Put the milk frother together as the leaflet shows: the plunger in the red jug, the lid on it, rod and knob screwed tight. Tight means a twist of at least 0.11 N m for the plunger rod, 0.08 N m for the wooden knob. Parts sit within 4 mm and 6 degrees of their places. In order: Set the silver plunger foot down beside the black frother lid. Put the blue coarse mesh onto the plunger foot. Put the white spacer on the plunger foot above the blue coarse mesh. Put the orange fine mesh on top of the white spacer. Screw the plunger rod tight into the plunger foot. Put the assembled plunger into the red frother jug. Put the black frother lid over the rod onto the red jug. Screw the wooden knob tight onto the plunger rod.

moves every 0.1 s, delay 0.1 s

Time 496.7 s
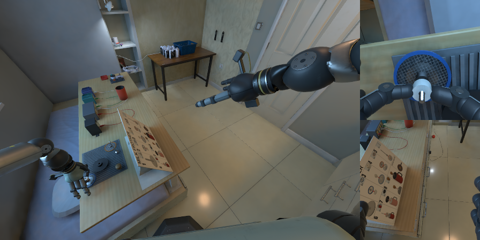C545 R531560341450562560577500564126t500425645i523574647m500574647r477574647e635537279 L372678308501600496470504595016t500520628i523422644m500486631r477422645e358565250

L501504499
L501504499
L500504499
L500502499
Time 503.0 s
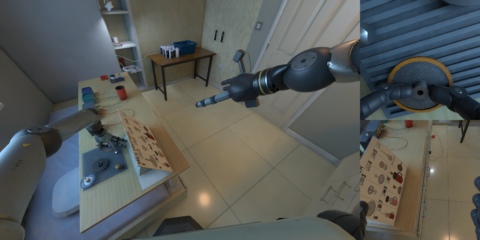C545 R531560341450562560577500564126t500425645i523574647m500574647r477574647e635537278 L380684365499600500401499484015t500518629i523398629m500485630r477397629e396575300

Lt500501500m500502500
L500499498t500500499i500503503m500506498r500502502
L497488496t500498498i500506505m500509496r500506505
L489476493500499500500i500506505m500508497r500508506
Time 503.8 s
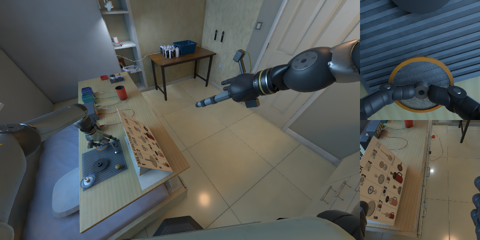C545 R531560341450562560577500564126t500425645i523574647m500574647r477574647e635537278 L369673360500600500401500485012t500517628i523405636m500487630r477406636e387567295

L457479474500503500500r500504503
L461482466500503500500i500503502
L473489456500503500500i500504502
L487495449499503500500e465485454
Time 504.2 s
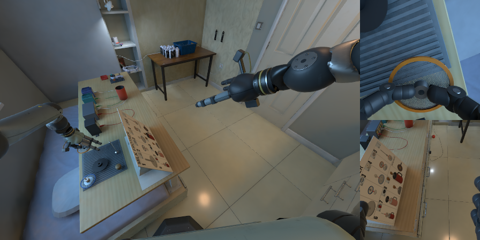C545 R531560341450562560577500564126t500425645i523574647m500574647r477574647e635537278 L350665349500600500401500490012t500517628i523411640m500487630r477413642e376562285

L503500447499503500500e469488451
L518503450500503500500i500504502e474495450
L531505457500503500500e482497458
L539507463500503500500i500504502
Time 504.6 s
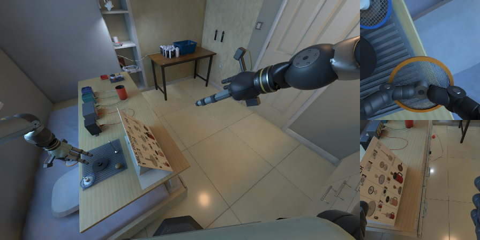C545 R531559341450562560577500564126t500425645i523574647m500574647r477574647e635536279 L350664328500600500400500494012t500517628i523416642m500487630r477411640e361556263

L541507468500503500500
L538506472499503499500i500503501
L530505477499502499500
L520503484500501499500i500503501
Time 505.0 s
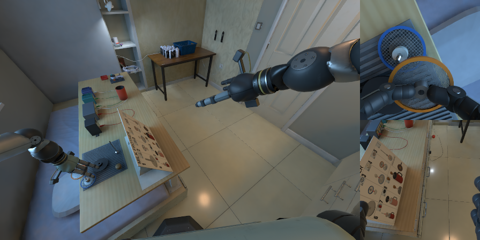C545 R531560341450562560577500564126t500425645i523574647m500574647r477574647e635537279 L366668314499600500400499499012t500517628i523420644m500487630r477411640e357557251

L510501491500501499500
hold
hold
L501499500
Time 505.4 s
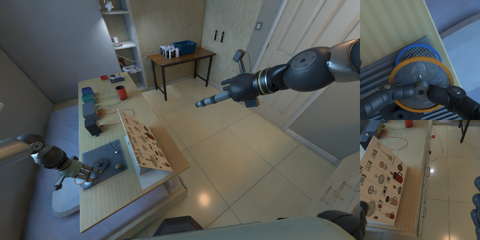C545 R531560341450562560577500564126t500425645i523574647m500574647r477574647e635537279 L371669309500600500400500500012t500517628i523422645m500487630r477411640e356557248

hold
hold
L501500499
L502502498
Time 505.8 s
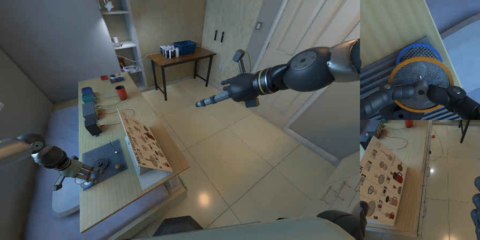C545 R531560341450562560577500564126t500425645i523574647m500574647r477574647e635537279 L371669309500600500400500500012t500517628i523422645m500487630r477411640e356557248

L502503497
L502503497
L502503498
L501503499
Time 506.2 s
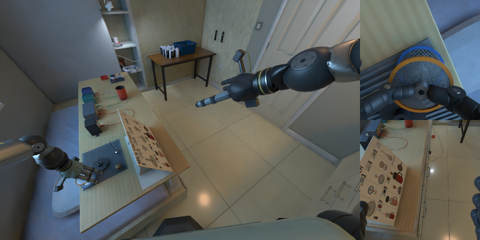C545 R531560341450562560577500564126t500425645i523574647m500574647r477574647e635537279 L372670309500600500400500500012t500517628i523422645m500487630r477411640e356558248

L500503499
L501504499
L501504499
L500504499
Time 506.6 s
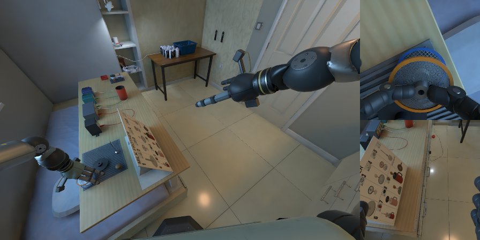C545 R531560341450562560577500564126t500425645i523574647m500574647r477574647e635537279 L372672309500600500400500500012t500517628i523422645m500487630r477411640e357558249

L500504499
L500504500
L501504500
L501504499
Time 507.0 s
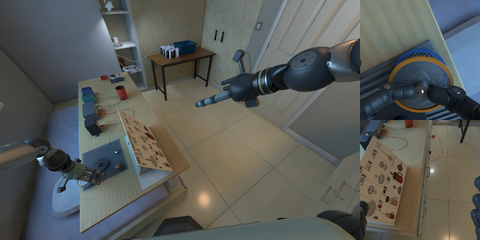C545 R531560341450562560577500564126t500425645i523574647m500574647r477574647e635537279 L372674309500600500400500500012t500517628i523422645m500487630r477411640e357559250

L501504499
L501503499
L500502499
L500499499
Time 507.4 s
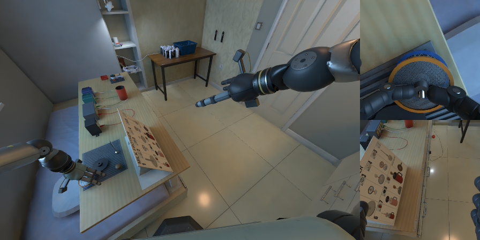C545 R531560341450562560577500564126t500425645i523574647m500574647r477574647e635537279 L372676309500600500400500500011t500517628i523422645m500487630r477411640e357560251

hold
hold
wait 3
Lt500497499m500505498
Lt500499500m500501500
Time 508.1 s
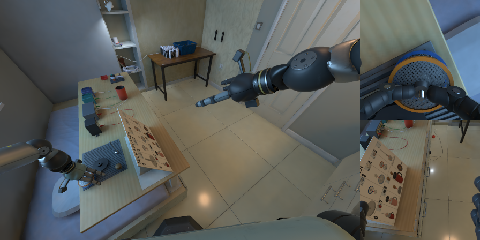C545 R531560341450562560577500564126t500425645i523574647m500574647r477574647e635537279 L372676309500600500400500500012t500517628i523422645m500487630r477411640e357560251

L501499499500501501500t500501500m500499500
L501497500
L502486502500500500500t500501500m500499500
L505475506t500502500
L512474518t500505499m500496499
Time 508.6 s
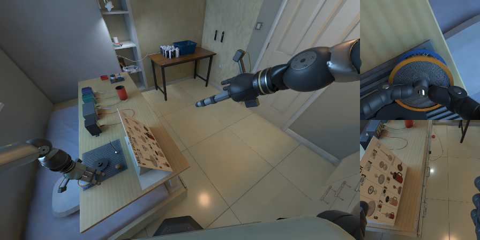C545 R531560341450562560577500564126t500425645i523574647m500574647r477574647e635537279 L372674309500600500400500501015t500518629i523422645m500485630r477411640e357559250

L518478529500499500500t500505500i500488494m500494500r500493495
L517485528i500483491r500494496
L512490520i500482489r500490492
L506495509i500488492r500492493
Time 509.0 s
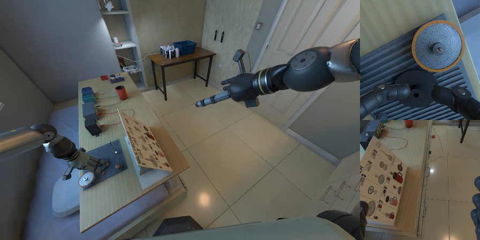C545 R531560341450562560577500564126t500425645i523574647m500574647r477574647e635537279 L378665319500600500400500500024t500522628i523412640m500481630r477407637e359557258

Li500492493m500499500
Li500495495r500496496
Li500496496r500497498
Lt500500501i500496496m500499501
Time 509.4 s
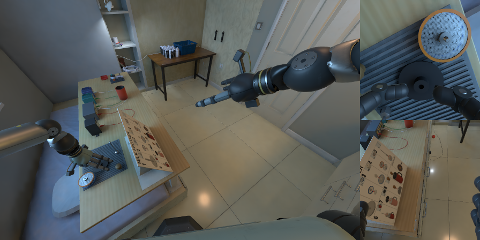C545 R531560341450562560577500564126t500425645i523574647m500574647r477574647e635537279 L380663322500600500400500500026t500523628i523402633m500479630r477399631e360557260

Lt500505507m500494506
Lt500521516m500478515
Lt500540517m500460516
Lt500542510i500493494m500456509
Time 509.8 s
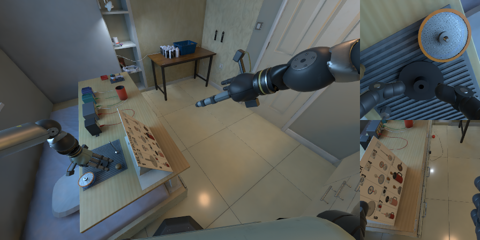C545 R531560341450562560577500564126t500425645i523574647m500574647r477574647e635537278 L380664322500600500400500500041t500530636i523402633m500471638r477397629e360557260

Lt500530502m500470501
Lt500518497i500496496m500486498
Lt500509498i500499499
hold
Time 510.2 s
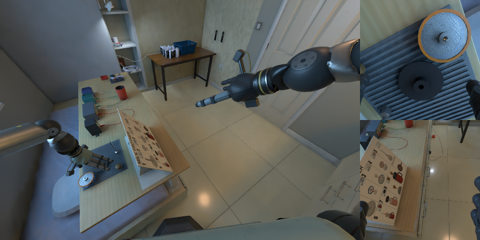C545 R531560341450562560577500564126t500425645i523574647m500574647r477574647e635537279 L380664322500600500400500500125t500571646i523397629m500428647r477398629e360557260

L502498501t500497500m500501500
L506491509500497500500t500492500m500505500
L512483519500494500500t500490500m500508500
L518475529500492500500t500490499m500510499
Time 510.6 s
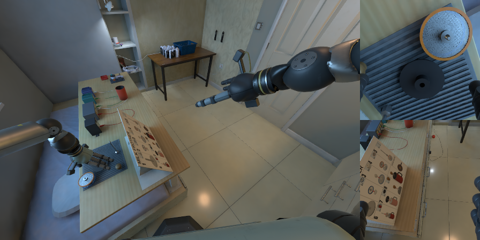C545 R531560341450562560577500564126t500425645i523574647m500574647r477574647e635537279 L381662324500600500400500498124t500571646i523397629m500429647r477398629e360557261

L522470535500490500500t500492499m500510499e516489532
L523468538500488500500t500493499m500510499e518485535
L523468537500488500500t500494500m500510500e524479537
L522470535500489500500t500494500m500510500e525473534
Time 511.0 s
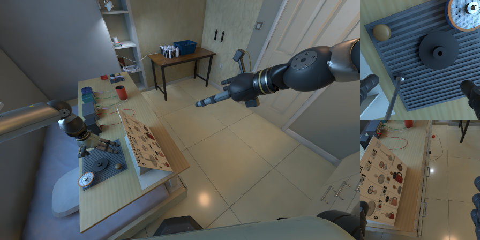C545 R531560341450562560577500564126t500425645i523574647m500574647r477574647e635536278 L389650338500600500401500484100t500560645i523397629m500442646r477398629e366552273

L519475531501491500500t500493500m500511501e524479529
L513490521501494500500t500493499m500511500e517493520
L506505509500497500500t500492500m500512500
L501507502t500492500m500512500
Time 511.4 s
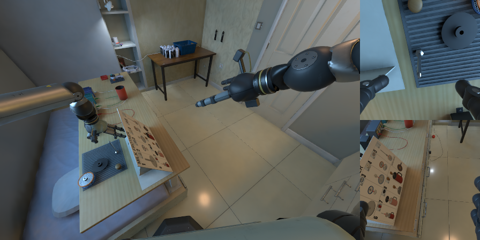C545 R531560341450562560577500564126t500425645i523574647m500574647r477574647e634536278 L397641351500600500404500470080t500553645i523397629m500455647r477398629e375544285

Lt500492500m500512500
L500500499t500491500m500512500
Lt500491500m500511500
Lt500491500m500511500
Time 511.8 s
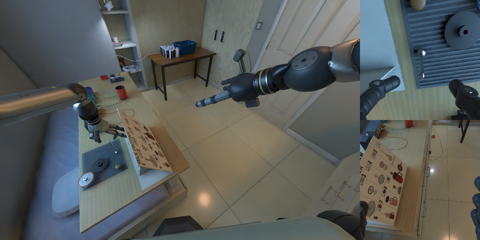C545 R531560341450562560577500564126t500425645i523574647m500574647r477574647e635536278 L397643352500600500405500470057t500545645i523397629m500469647r477398629e376545286

Lt500490500m500505500
Lt500489500m500505500
Lt500488500m500505500
Lt500488500m500504500
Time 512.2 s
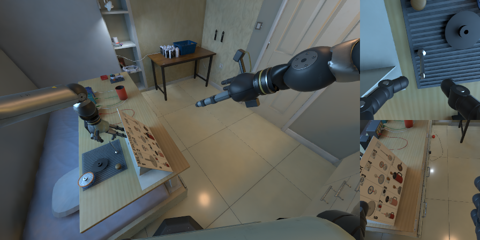C545 R531560341450562560577500564126t500425645i523574647m500574647r477574647e635536278 L397643352500600500405500470038t500534645i523397629m500478647r477398629e376545286

Lt500494500m500501500
Lt500496499i500502502m500507498r500501501
Lt500498500i500501500m500501500r500500499
L499504499t500495500
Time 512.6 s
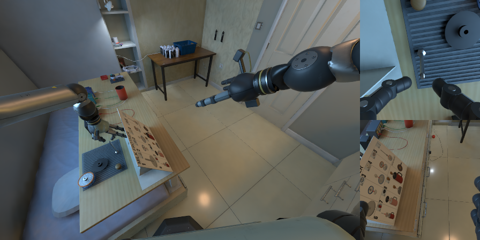C545 R531560341450562560577500564126t500425645i523574647m500574647r477574647e635536278 L397643352500600500405500470024t500524645i523397629m500483646r477398629e376545286

L497513500500499500500t500497499m500502499r500500499
L497519500t500494498i500499500m500507497r500502502
L498520499t500498500i500496496m500498500r500499500
L499517499r500499500
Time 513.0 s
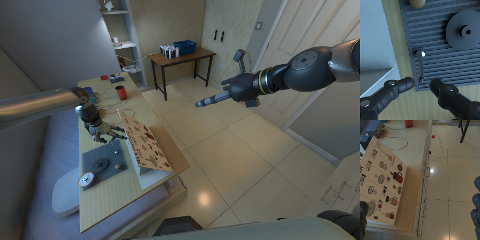C545 R531560341450562560577500564126t500425645i523574647m500574647r477574647e635536278 L397648353500600500405500469016t500520644i523401633m500487645r477399629e377548287

L500512499m500495502
L500506499
hold
hold
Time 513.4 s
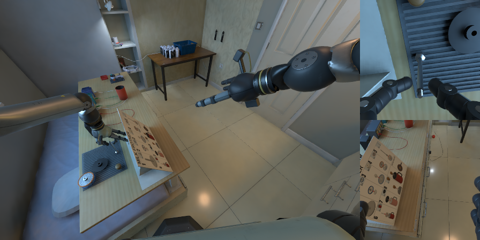C545 R531560341450562560577500564126t500425645i523574647m500574647r477574647e635536278 L396654352500600500405500469019t500519645i523398629m500483646r477397629e377551288

hold
Lt500497500m500503500
Lt500495500m500505500
L501498499500501500500m500505500
Lt500495500m500505500
Lt500495500m500505500
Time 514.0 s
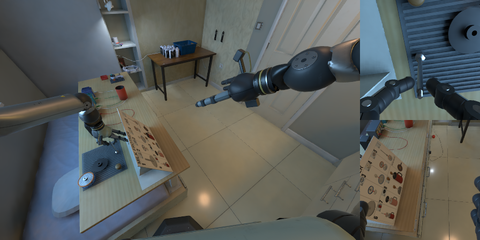C545 R531560341450562560577500564126t500425645i523574647m500574647r477574647e635536278 L396654353500600500405500469012t500516645i523398629m500486647r477398629e377551288

L500500499t500495500m500505500
L500500499500501500500t500495500m500505500
Lt500496498i500501501m500508496
Lt500491495i500503503m500516491r500504503
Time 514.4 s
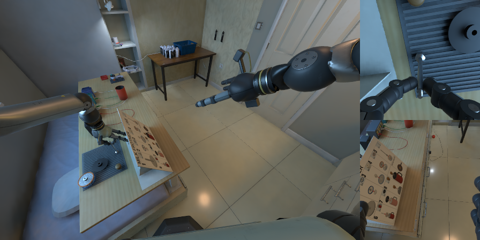C545 R531560341450562560577500564126t500425645i523574647m500574647r477574647e635536278 L396654353500600500405500470004t500512645i523398629m500490647r477398629e377551288

L500498499t500487493i500506505m500522488r500507506
L500487499500499500500i500506505r500506505
L499476496500495500500t500486494i500506505r500506505
L493473486500481500500i500506505r500506505
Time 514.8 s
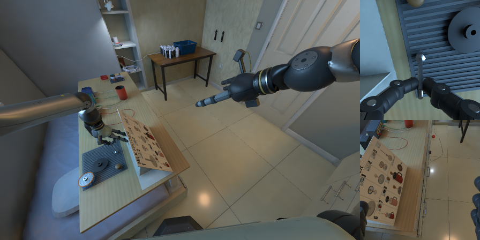C545 R531560341450562560577500564126t500425645i523574647m500574647r477574647e635536278 L396652352500600500405500470002t500511644i523402633m500491646r477403634e377550287

L487477475500467500500i500507505r500507505e482490477
L483482468500460500500i500507504e481489474
L482487466500458500500i500507504e481495472
L482491467500457500500i500507504r500502501e482498471
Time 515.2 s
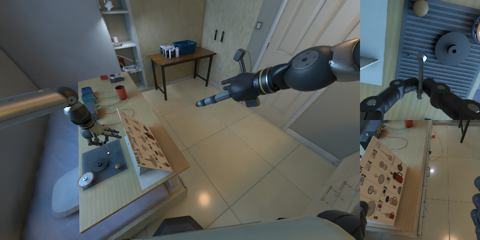C545 R531560341450562560577500564126t500425645i523574647m500574647r477574647e635536278 L391643344499600500426500433002t500511644i523410639m500491646r477410639e370545278

L482493466500456499500i500507504r500502501e484497470
L482495466500457499500i500507504r500502501e485500469
L482498465500456499500r500504502e486505468
L482499465500456500500e487507467
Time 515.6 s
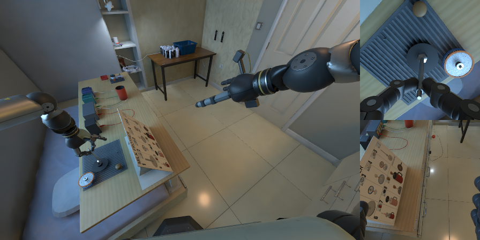C545 R531560341450562560577500564126t500425645i523574647m500574647r477574647e635537278 L383640329500600500482500402002t500511644i523418644m500491646r477413641e362545263

L482499466499458500500r500504502
L483498468500460499500r500504502
L486498472500465500500
L490498478499473500500
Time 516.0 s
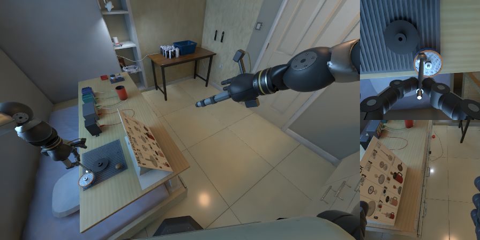C545 R531560341450562560577500564126t500425645i523574647m500574647r477574647e635537279 L375640315500600500544500410002t500511644i523421645m500491646r477417643e356549248

L493499485499481500500r500503501
L497499493500491500500
hold
hold
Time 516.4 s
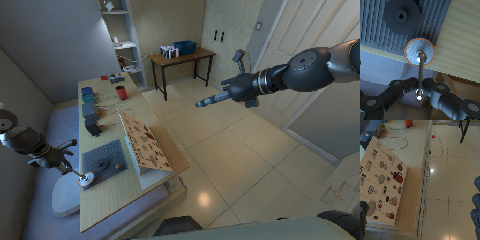C545 R531560341450562560577500564126t500425645i523574647m500574647r477574647e635537279 L372639309500600499569500427002t500511644i523421645m500491646r477421645e355551241

L500501499501500502500
L499504499502500503500
hold
hold
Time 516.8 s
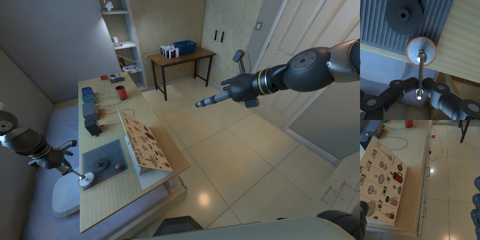C545 R531560341450562560577500564126t500425645i523574647m500574647r477574647e635537279 L371640309498600501569502427002t500511644i523421645m500491646r477422645e355551240

hold
L501500500
L502501500
L502502500
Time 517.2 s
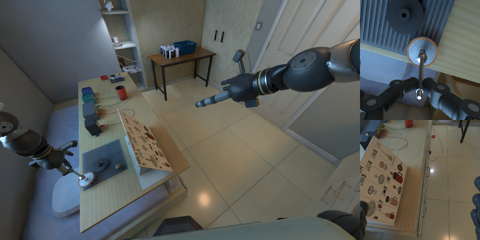C545 R531560341450562560577500564126t500425645i523574647m500574647r477574647e635537279 L371641309498600501569503427002t500511644i523421645m500491646r477422645e355551240

L502502500
L501503499
L500503499
L500503499
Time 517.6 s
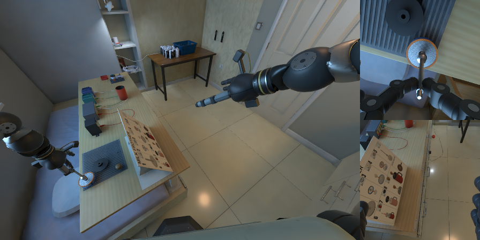C545 R531560341450562560577500564126t500425645i523574647m500574647r477574647e635537279 L372642309498600501569502427002t500511644i523421645m500491646r477422645e355551241

L501503499
L501503499
L500499499
L500498499
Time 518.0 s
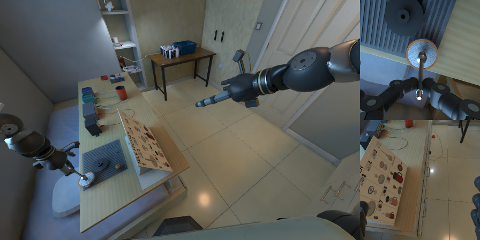C545 R531560341450562560577500564126t500425645i523574647m500574647r477574647e635537279 L372644310498600501569503427002t500511644i523421645m500491646r477422645e355552241

hold
hold
hold
hold
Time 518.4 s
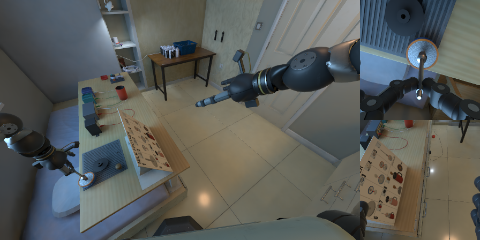C545 R531560341450562560577500564126t500425645i523574647m500574647r477574647e635537279 L372643309498600501569502427002t500511644i523421645m500491646r477422645e355551241

L501501498
L500503499500504500500
L500502499500523500500
L500502499500544500500
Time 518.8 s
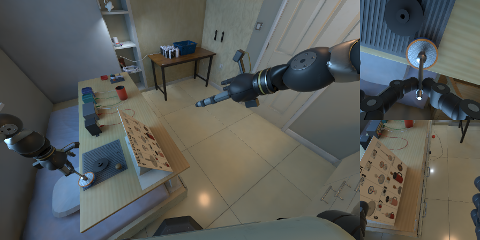C545 R531560341450562560577500564126t500425645i523574647m500574647r477574647e635537279 L372644309498600501567503426002t500511644i523421645m500491646r477422645e355552241

L500502498500553501500
L500502498500555501500
L500502498500557500500
L500502499499556500500
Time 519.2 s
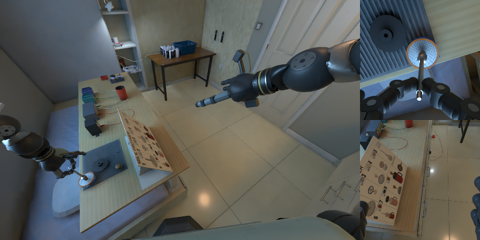C545 R531560341450562560577500564126t500425645i523574647m500574647r477574647e635537279 L372644309499600503501503400002t500511644i523421645m500491646r477422645e354552240

Re499500501 L500502499500555501500e500497503
L500502499500555500500
L500502499500556500500
L499502498500556501500
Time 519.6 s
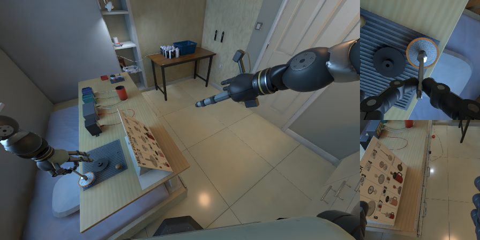C545 R531560341450562560577500564126t500425645i523574647m500574647r477574647e635537279 L372644309501600503427503432002t500511644i523421645m500491646r477422645e354552239

L499502499500555501500
L500502499499556500500
L500502499499556500500e501497507
L500502499500557501500
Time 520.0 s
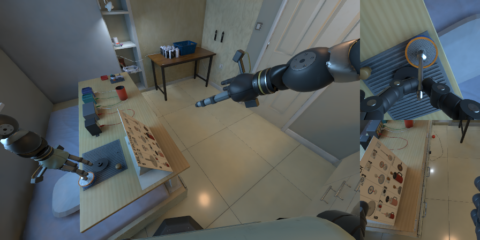C545 R531560341450562560577500564126t500425645i523574647m500574647r477574647e635537279 L371644309503600501400503509002t500511644i523421645m500491646r477422645e355552241

L500502499500557501500
L500502499500556500500
L500502499500556500500e502497506
L500502499500557501500
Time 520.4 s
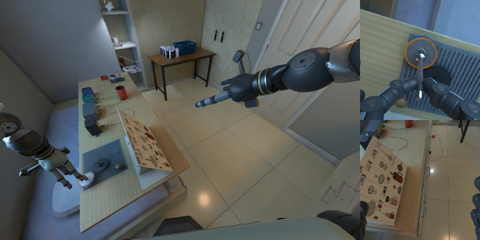C545 R531560341450562560577500564126t500425645i523574647m500574647r477574647e635537279 L371644309503600498440503580002t500511644i523421645m500491646r477422645e355551242

L501502499500556501500
L501502499500555501500
L500502499500556500500e502497505
L500502499500556500500
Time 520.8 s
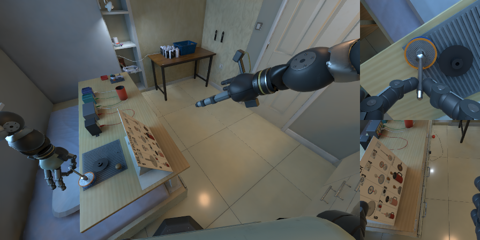C545 R531560341450562560577500564126t500425645i523574647m500574647r477574647e635537279 L371644309500600497519502598002t500511644i523421645m500491646r477422645e355550244

L501502499500556501500
L501502499500556501500
L501502499500556500500e501496501
L500502498500552500500
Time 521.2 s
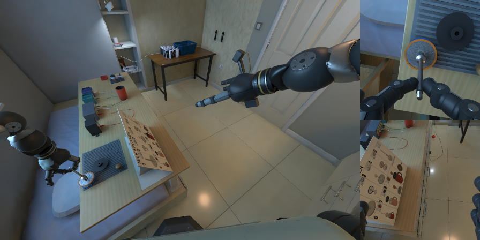C545 R531560341450562560577500564126t500425645i523574647m500574647r477574647e635537279 L371644310498600498585503552002t500511644i523421645m500491646r477422645e355550244

L500501499500533500500
L500502499500512500500
hold
hold
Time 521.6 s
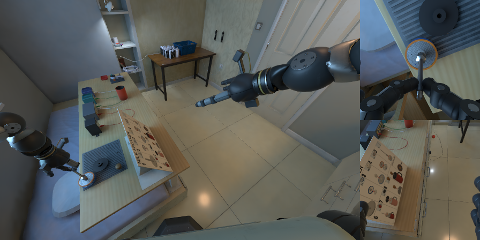C545 R531560341450562560577500564126t500425645i523574647m500574647r477574647e635537279 L371644310498600499600502504002t500511644i523421645m500491646r477422645e355549244

L500500499500500499500t500490496m500516493r500501500
L500498499501500498500t500497499m500506498r500501500
L500498499501499498500t500501500m500499500r500499500
L500498499500496499500r500499500
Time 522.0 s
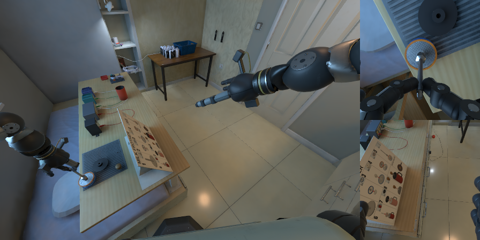C545 R531560341450562560577500564126t500425645i523574647m500574647r477574647e635537279 L371644309499600500600501504003t500511644i523421645m500491646r477423645e355549243

L501499499500478500500
L501499499500460500500t500501499m500500499
L501499499500451499500t500503499m500498499
L501499499500449499500t500507500i500492496m500494500r500492496
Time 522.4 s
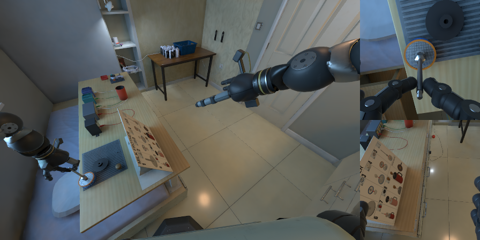C545 R531560341450562560577500564126t500425645i523574647m500574647r477574647e635537279 L371643309500600499593501536006t500513645i523421645m500489646r477421645e355549242

L500499499500447500500i500486492m500494500r500486492
L500499499500448500500t500504501i500487492r500484490
L501499499500448500500i500489492r500487491e501498502
L501500499500448500500i500490492r500489492
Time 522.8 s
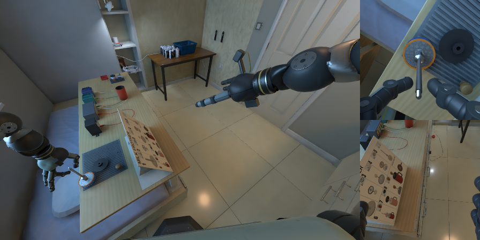C545 R531560341450562560577500564126t500425645i523574647m500574647r477574647e635537279 L371643309500600500541500591017t500519645i523410639m500483646r477409638e355550242

L501499499501449500500i500491493r500493494
L500499498500448500500i500494495m500500501
L500499499500448500500r500499499
L501500499500449500500r500498498
